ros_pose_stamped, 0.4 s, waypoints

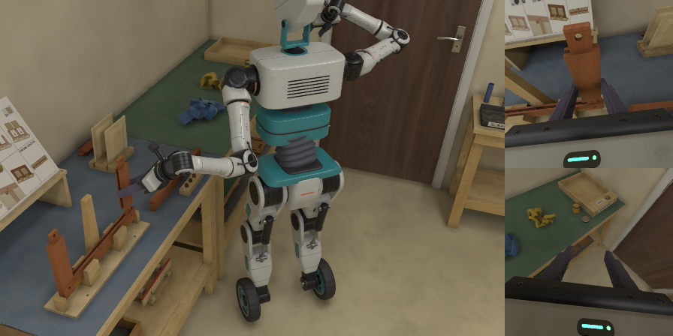R 494 -302 377, 70 0 -72, 0 -100 0, 72. L -172 697 189, 53 62 -58, 77 -64 1, 50. Base. Camera -1571 822 1194, 77 -31 -56, -36 -93 2
right_pose: {position: {x: 0.4938, y: -0.3022, z: 0.3769}, orientation: {x: -0.926, y: -0.001, z: -0.376, w: 0.002}}
right_gripper: {position: 0.0716}
left_pose: {position: {x: -0.1717, y: 0.6970, z: 0.1889}, orientation: {x: -0.804, y: -0.378, z: -0.418, w: 0.192}}
left_gripper: {position: 0.0496}
base: {forward: 0.0000, left: 0.0000, turn_left: 0.000}

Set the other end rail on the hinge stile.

right_pose: {position: {x: 0.4939, y: -0.3024, z: 0.3769}, orientation: {x: -0.926, y: -0.001, z: -0.376, w: 0.002}}
left_pose: {position: {x: -0.1666, y: 0.6937, z: 0.1850}, orientation: {x: -0.804, y: -0.377, z: -0.418, w: 0.192}}
left_gripper: {position: 0.0396}
base: {forward: -0.0003, left: 0.0000, turn_left: 0.000}
